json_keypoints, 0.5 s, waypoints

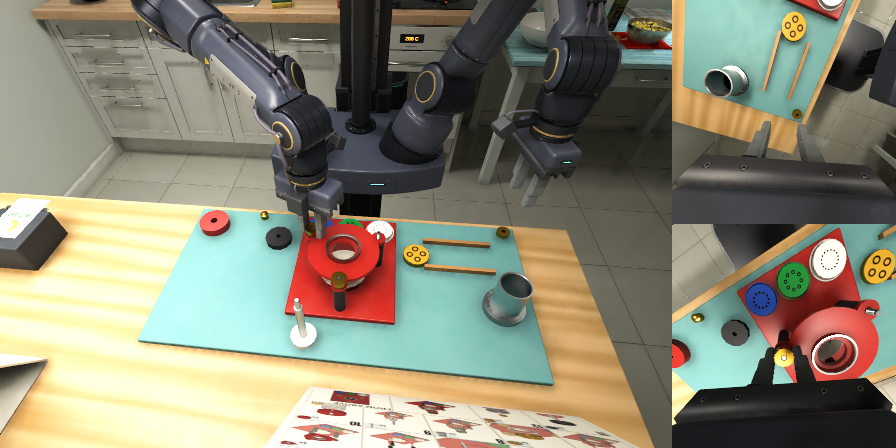R 451 -55 977, 0 0 -100, 39 92 0, 25. L 386 318 1043, 0 0 -100, -97 -24 0, 37. Base. Camera 912 59 1495, -67 -10 -73, -12 99 -3
{"right": {"points": [450.9, -55.2, 1096.6, 442.1, -75.9, 976.6, 459.8, -34.5, 976.6]}, "left": {"points": [386.0, 318.3, 1162.8, 358.5, 311.3, 1042.8, 414.0, 324.8, 1042.9]}, "base": [0.0, 0.0, 0.000]}

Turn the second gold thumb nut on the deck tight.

{"right": {"points": [451.0, -54.8, 1096.8, 433.9, -54.9, 976.8, 467.9, -54.5, 976.8]}, "left": {"points": [386.0, 318.2, 1162.9, 358.6, 311.2, 1042.8, 414.0, 324.7, 1042.9]}, "base": [-0.1, -0.1, 0.000]}
